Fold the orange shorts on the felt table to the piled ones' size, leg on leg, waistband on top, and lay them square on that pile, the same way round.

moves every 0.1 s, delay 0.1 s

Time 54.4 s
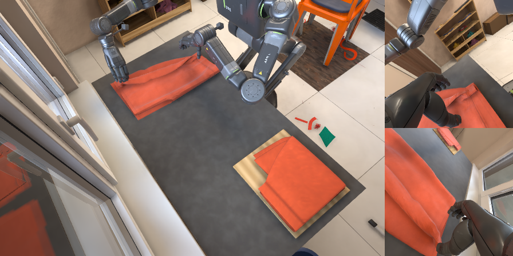C559 R398728458481598503555513418075t515502624i521592625m504592625r488593621l473590609e429685540 L480729488492599511562514423075t515498624i521408626m504408626r488408622l473406608e545710406

R509511496510499503500 L486510494506498505500
R508514497510499503500 L488512496505499505500
R505515498509500503500 L489514498504499504500
R503517499507500502500 L491516501
R502518500 L493517504501500501500
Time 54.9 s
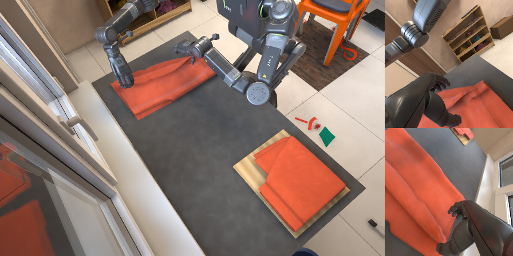C559 R401735456476595518555529422075t515502624i521592625m504592625r488593621l473590609e431684532 L473735486485597520562525426075t515498624i521408626m504408626r488408622l473406608e550715408

R501519502 L494518505
R500518502500500501500 L496517506
R499514502 L497513505e500503504
R500510502 L498509504e500502503
R499505503 L499505503e499501502
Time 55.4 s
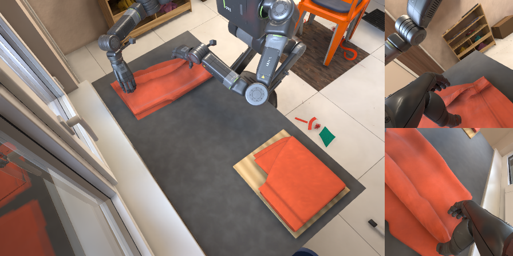C559 R400743457475595521555531422075t515502624i521592625m504592625r488593621l473590609e432688532 L470743488484597521562526426075t515498624i521408626m504408626r488408622l473406608e549718410

R498502504 L498502504
R495499506 L496499505
R494498508 L495499506
R493498510 L495500507
R492498511 L494500508
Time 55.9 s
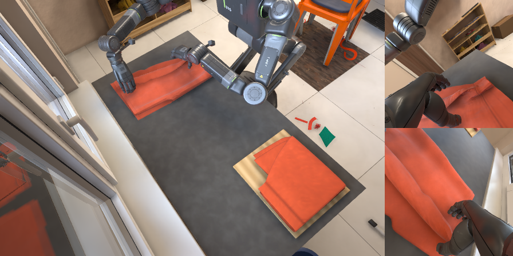C559 R398745460475595520555531422075t515502624i521592625m504592625r488593621l473590609e432688534 L468744490484597521562526426075t515498624i521408626m504408626r488408622l473406608e547719412

R491499511 L493500509
R491499511 L493499509
R492499511 L493499509
R492499511 L493500509
R492499511 L493500509
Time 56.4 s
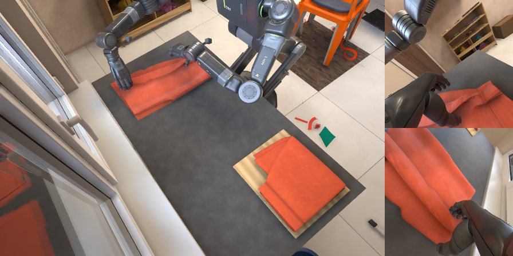C559 R394745465475595520555531422075t515502624i521592625m504592625r488593621l473590609e431688537 L464744495484597521562526426075t515498624i521408626m504408626r488408622l473406608e542720416

R492499511 L493500508
R492498511 L494499508
R491498511 L494500509
R491498510 L494500509
R491498510 L494499509
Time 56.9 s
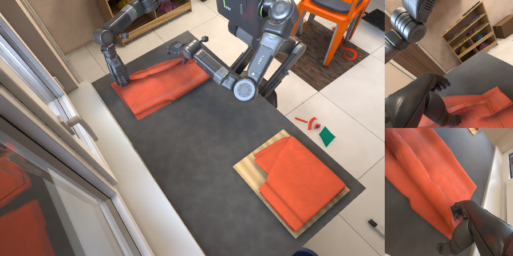C559 R389745470475595520555531422075t515502624i521592625m504592625r488593621l473590609e430688539 L461745499485597521562526426075t515498624i521408626m504408626r488408622l473406608e538720419

R490499509 L494499509
R490499509 L494499510
R490499508 L495499510
R490498507 L495499510
R489498506 L496499509
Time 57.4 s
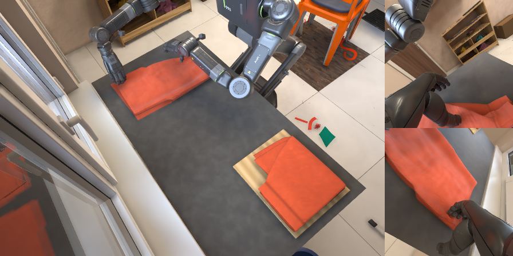C559 R384745475475595520555531422075t515502624i521592625m504592625r488592621l473590609e430687539 L458745504485597521562526426075t515498624i521408626m504408626r488408622l473406608e534721423

R489498506 L497499510
R489499505 L497499510
R490499505 L497500509
R493499503 L498499507
R495498503 L499499505
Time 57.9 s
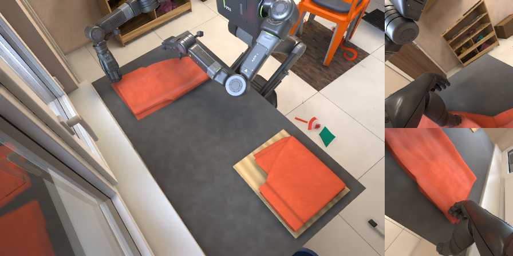C559 R378745478475595520555531422075t515502624i521592625m504592625r488592621l473590609e431685535 L455745508485597521562526426075t515498624i521408626m504408626r488408622l473406608e531721427

hold
hold
hold
hold
R500499502 L501495502
R497500503 L501490504
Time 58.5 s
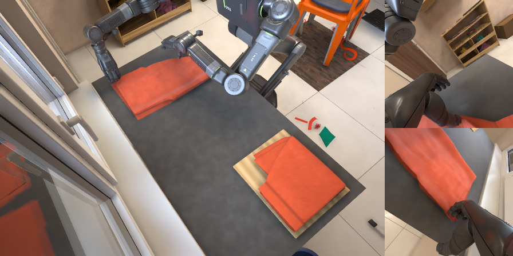C559 R377745478475595520555531422075t515502624i521592625m504592625r488592621l473590609e431685534 L455745509484597521562526426075t515498624i521408626m504408626r488408622l473406608e530721427

R495500505 L502484506500500501500
R493499505500499500500 L504482506
R492498507 L508481503
R494496507 L513482500
R496493507 L519484495
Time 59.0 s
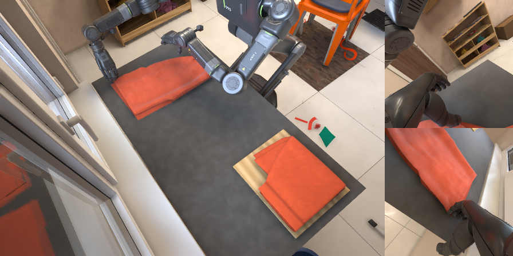C559 R373745481475595520556531423075t515502624i521592625m504592625r488592621l473590609e433682528 L457738512484596521562526426075t515498624i521408626m504408626r488408622l473406608e528719427

R498490507 L524487492
R500487506 L529491490
R501485506 L532494488
R503484504 L534498487
R505484503500501500500 L535501486
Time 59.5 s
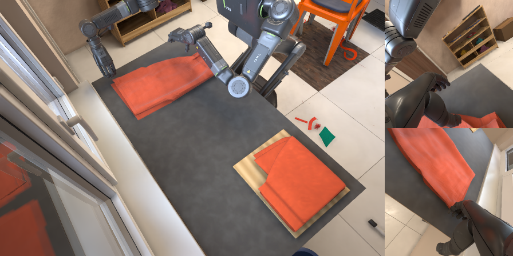C559 R372740483475595520556531423075t515502624i521592625m504592625r488592621l473590609e431681533 L469733507483596521562527426075t515498624i521408626m504408626r488408622l473406608e537720419

R506485502498503499500 L535504487
R507486502497504499500e493499523 L533506490
R508487502497505499500 L529510493
R509488501497505499500 L522513497
R510489501497506499500 L513516501
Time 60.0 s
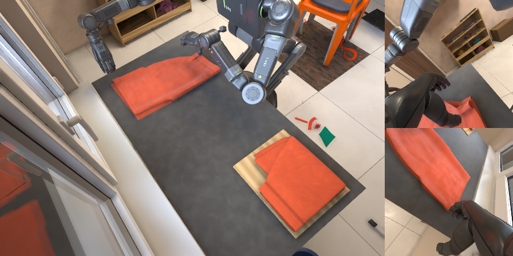C559 R374734484477596518551528419075t515502624i521592625m504592625r488592621l473590609e428681544 L484737501483596521562527426075t515498624i521408626m504408626r488408622l473406608e551723414

R510490500497506499500 L505516505
R511491500497505500500 L499514506
R511491499496505500500 L497511506
R512492499496505499500 L498506505
R512493499497505499500 L498502504
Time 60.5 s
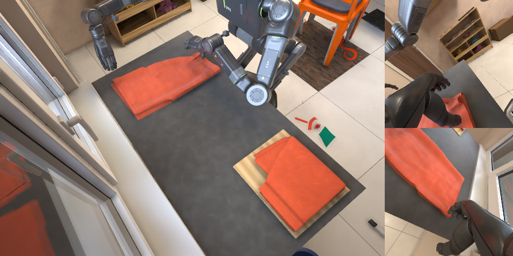C559 R379730484479597515544523413075t515502624i521592625m504592625r488592621l473590609e427682553 L485744504484597521562526426075t515498624i521408626m504408626r488408622l473406608e553726416

R513494499497505499500 L498499504
R513493499497505499500 L496499505
R513493499496506499500 L496499507
R513494499497505499500 L495500508
R514495500497505500500 L495500508
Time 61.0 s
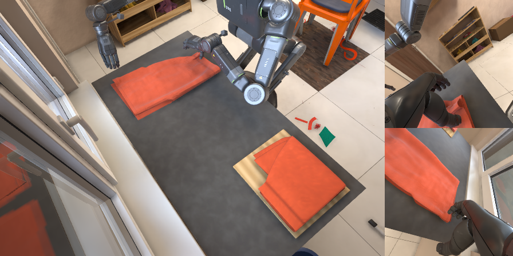C559 R385727483482598511536517408075t515502624i521592625m504592625r488592621l473590609e427684560 L483744506484596521562526426075t515498624i521408626m504408626r488408622l473406608e550727419

R514495500497505500500 L495500507
R513494500497505499500 L495499507
R513494500497505499500 L495500507
R513495501497505499500 L495500508
R513495501496505500500 L495500508
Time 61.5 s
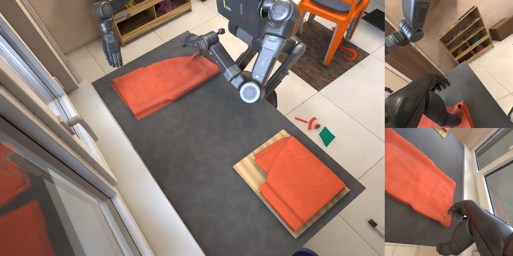C559 R391726483484598508528512405075t515502624i521592625m504592625r488592621l473590609e428685567 L480744510484597521562526426075t515498624i521408626m504408626r488408622l473406608e546728422

R512494502496506500500 L495499508
R511494502497506499500 L495499507
R511495503497505499500 L495499507
R512495502497505499500 L495500508
R512494503497505500500 L495499508
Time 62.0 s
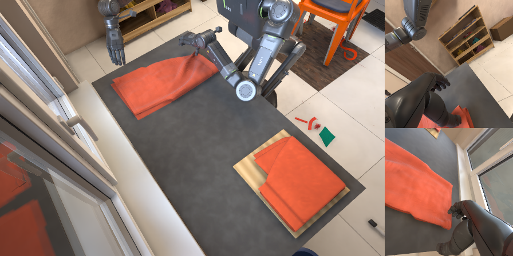C559 R396724483485599504520507402075t515502624i521592625m504592625r488592621l473590609e429685574 L478745514484597521562526426075t515499624i521408626m504408626r488408622l473406608e542729425

R512494503497505500500 L495499508
R510494504497505500500 L495499507
R511495504497505499500 L494500507
R510494504497505499500 L495500507t500499501
R510495504497505499500 L496499507
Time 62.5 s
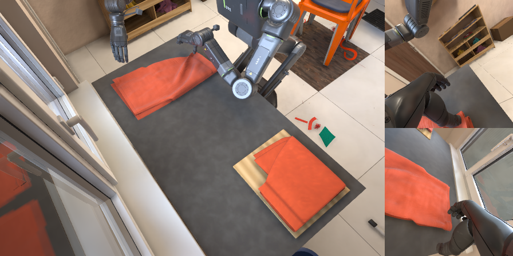C559 R401721485486599500511501401075t515502624i521592625m504592625r488592621l473590609e430685580 L474745518484597521562526426075t515499624i521408626m504408626r488408622l473406608e539729429

R510494505497505500500e503495514 L497499505
R511495505497505500500 L498498503t500498500
R510494505497505500500 L497493504
R510495505497505499500 L496488504t500499499
R509494505497506499500 L496485503500499500500t500501500
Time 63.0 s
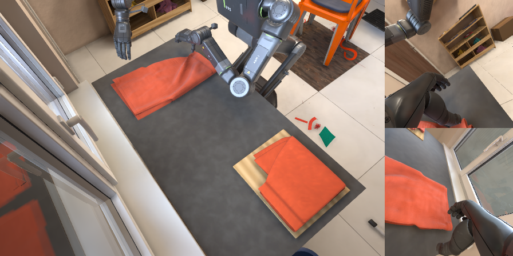C559 R405719487486599496502496400075t515502624i521592625m504592625r488592621l473590609e432684586 L473744520484596521562526426074t515497625i521408626m504408626r488408622l473406608e536729431

R510494505497506499500 L496484501499497499500t500501500
R510494505496505500500 L498484499498496498500t500501500
R510494506497505500500 L499484496498495497500
R509495506497505500500 L500484493498494497500
R508495505498504499500 L500484491498494497500
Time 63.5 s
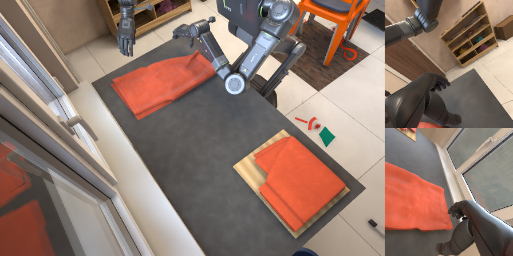C559 R410717489486599492493491401075t515502624i521592625m504592625r488592621l473590609e434683592 L471736520486597518567523429075t515498625i521408626m504408626r488408622l473406608e531726432

R507496503498503499500 L501485490498494497500
R505496502498502500500 L502485490498495497500
L502490493
R502498501500501500500 L501495497
hold
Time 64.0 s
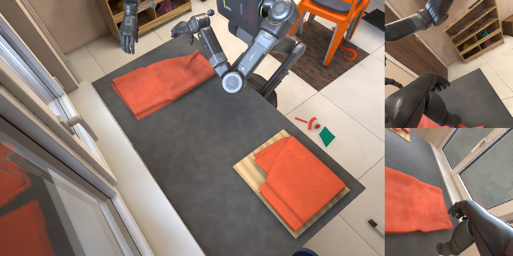C559 R412716491486598489489488401075t515502624i521592625m504592625r488592621l473590609e435682595 L471731516489598514573518434075t515498625i521408626m504408626r488408622l473406608e528723432

hold
hold
B496499500
B485497500
B470493500
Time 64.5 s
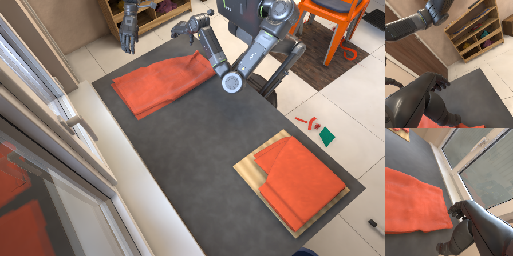C559 R412716491487599490488488401075t515502624i521592625m504592625r488592621l473590609e437682597 L471731516489598514573518434075t515498625i521408626m504408626r488408622l473406608e529723433

B457490500
B447488500
B443488500
B446488500
B455490500
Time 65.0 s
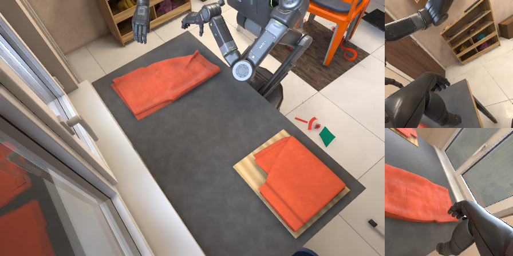C559 R429715512486598489488488401075t515502624i521592625m504592625r488592621l473590609e454682617 L488730537489598513573518434075t515498625i521408626m504408626r488408622l473406608e546723454

B467492500
B483496500
hold
hold
L500500498
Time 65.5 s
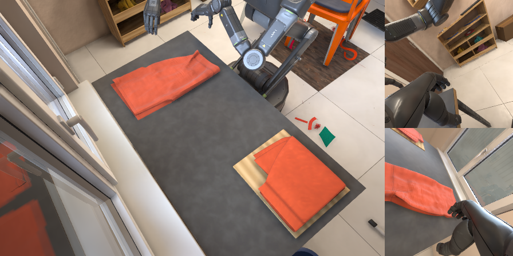C559 R436716521486599490488488401075t515502624i521592625m504592625r488592621l473590609e459683624 L495731545489598514573518434075t515498625i521408626m504408626r488408622l473406608e552723461

hold
hold
hold
hold
hold
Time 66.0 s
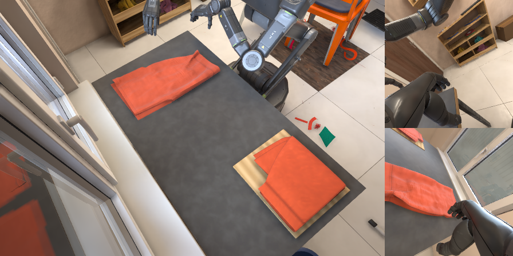C559 R436716521486599490488488401075t515502624i521592625m504592625r488592621l473590609e460682624 L495731545489598514573518434075t515498625i521408626m504408626r488408622l473406608e552723461

hold
hold
R502499500t500503500i500498500m500499500r500499500l499500500 Li500499500
R505500500499501500500t500509500i500493500m500494500r500493500l499496500 L502499496500499500500t500495500i500504500m500506500r500506500l500505502
R508501500498502500500t500508500i500488500m500488500r500487500l499496500 L503499490500497501500t500489500i500510500m500512500r500511500l500511502
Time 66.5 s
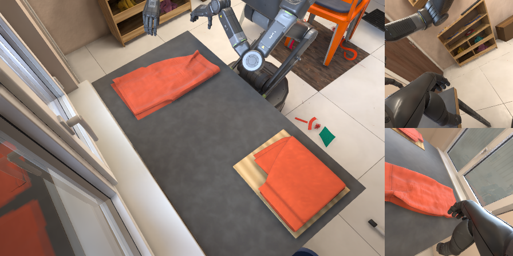C559 R436716520486599489488488401070t515504624i521589625m504590625r488591621l473587610e460682624 L495731545489598514573518434073t515497625i521409626m504409626r488409622l473407608e553723461

R513503501496503499500t500507500i500494500m500489500l499499499 L505498483500494501500t500489500r500511500l500511501
R516505501495503499500t500506500i500494500m500495500r500495500l499502499 L506498479500493501500t500497500i500508500m500505500r500505500l500504500
R519507501494504499500r500498500l499500498 L507498475500492501500t500497500m500502500r500503500l500501499
R521507500493505499500t501519498i500489499m500497499l499499498 L507499473500491502500t500498500i500501500m500502500
R523508500492505498500t500502500i500499500m500499500l500503498 L508498471501490502500t501482498i500508499m500506499
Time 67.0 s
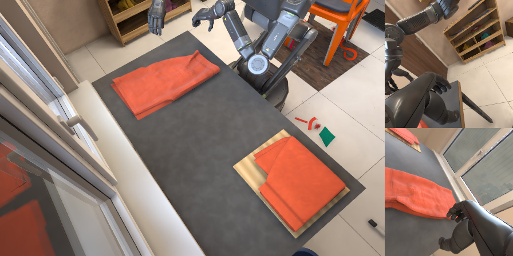C559 R444719520487597482482480404048t515516624i521578625m504581625r488580621l473582610e463683629 L497730534485598512580519443053t515487625i521420626m504420626r488420622l473418609e560724455

R523508500492505498500m500499500l500500499 L508499471500490502500t500498500i500501500m500501500
R522508500493505498500 L507499472500490502500m500499500
R522508500493505499500 L507500473500491502500
R522508500493505499500 L507500473500491501500
R522508499493505499500 L507500473500490501500
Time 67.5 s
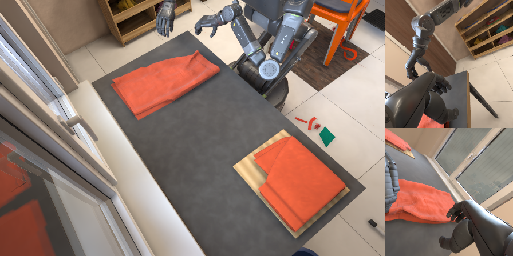C559 R454723520487595470473468409049t515515624i521579625m504580625r488580621l473582609e466685634 L500730521480597510588522457049t515485625i521421626m504421625r488420622l473418609e571726448

R522509498494505499500 L507500474500490502500
R522509497495504499500 L507501475500490502500
R522509496496504500500 L508502476500491502500
R521508496497503500500 L508503476500491501500
R521509495497503501500 L507503477500490502500
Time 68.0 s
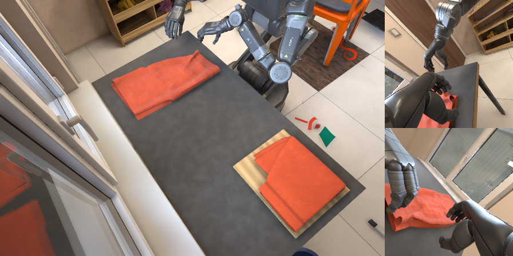C559 R464728518486592464466461414049t515515624i521579625m504580625r488580621l473582609e468692634 L502731508476597507593525472049t515485625i521421626m504421625r488420622l473418609e582726444

R520509495498503501500 L507504478500490502500
R521510494498503501500 L508505480500490504500
R521509494498503501500 L508505480500489505500
R521509493498503501500 L508506481500488506500
R520509493498503501500e504523488 L508507481499489506500
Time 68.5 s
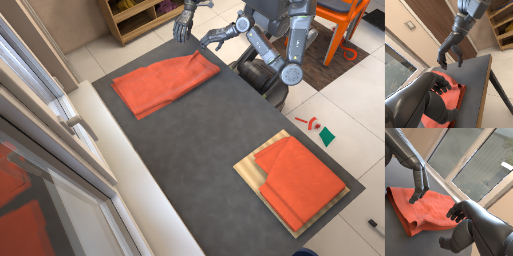C559 R474733515482590461463457418049t515515624i521579625m504580625r488580621l473582609e470702630 L505734498469595503594531489049t515485625i521421626m504421625r488420622l473418609e594729444

R520510493498503501500e505523487 L508508482499489507500
R520510493498503502500 L508509483499489507500
R520510492498503501500 L507509484500488506500
R520510492498503501500 L507509485500488506500
R519511492498503501500 L507510485500489506500
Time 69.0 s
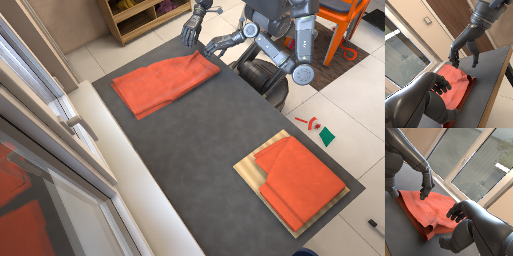C559 R483738511479589459459453421049t515515624i521579625m504580625r488580621l473582609e473715623 L508738489459591495591541507049t515485625i521421626m504421625r488420622l473418609e608732447

R519510491498503501500 L507510486499489506500e524504510
R518509492498502501500 L506510486499489506500
R516508493498502501500 L506508488500490505500
R512507495 L505507490500493504500
R509505496499502501500 L504504494500495503500
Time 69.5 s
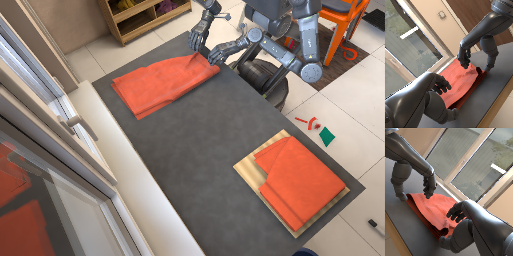C559 R491742507475587457457450425049t515515624i521579625m504580625r488580621l473582609e480725618 L510742483453587488585549522049t515485625i521421626m504421625r488420622l473418609e618734452

R505503497 L502503497
hold
R500499500
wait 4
R499500500 L499500499
hold
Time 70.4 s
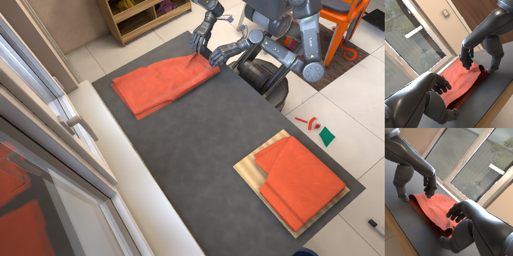C559 R492743506474586457457450425049t515515624i521579625m504580625r488580621l473582609e481727616 L511743482452587487583550523049t515485625i521421626m504421625r488420622l473418609e620734453

hold
L499499500
hold
hold
R499501500 L500501499
R498502500 L500502497
